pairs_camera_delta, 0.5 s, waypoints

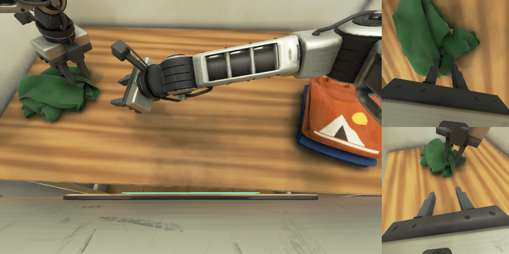R -181 -89 449, -77 2 64, 21 -94 27, 50. L -329 -149 504, -22 52 82, 53 -65 55, 31. Base. Head 0 63. Camera 1241, 0 -45 -89

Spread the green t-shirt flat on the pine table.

L: position x=-4 y=+5 z=-2 grip=-11 | base forward=+0 left=+0 turn_left=+0.0
